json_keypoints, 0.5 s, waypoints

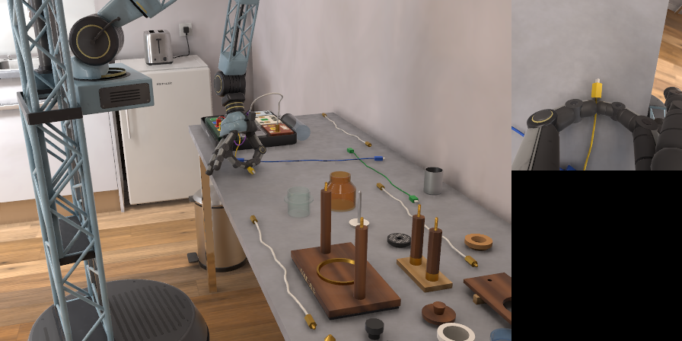R 440 -146 22, -6 -51 -86, -99 -5 10, 0, tips 0 -11 159, 30 116 164, 0 7 162, -30 115 165. Base. Camera -250 -1659 599, 41 85 -33, 90 -44 -3
{"arm": {"points": [447.1, -84.9, 125.0, 450.1, -145.3, 20.9, 430.2, -146.3, 22.8], "thumb": [0.0, -10.8, 159.2], "index": [30.3, 115.5, 164.0], "middle": [0.0, 7.1, 161.9], "ring": [-30.3, 115.2, 164.5]}, "base": [0.0, 0.0, 0.000]}

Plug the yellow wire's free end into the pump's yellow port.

{"arm": {"points": [446.7, -84.5, 161.3, 449.6, -144.9, 57.2, 429.7, -145.9, 59.1], "thumb": [0.0, -5.7, 156.2], "index": [30.3, 100.1, 172.9], "middle": [0.0, -1.9, 156.9], "ring": [-30.3, 99.6, 174.6]}, "base": [0.1, 0.0, 0.000]}
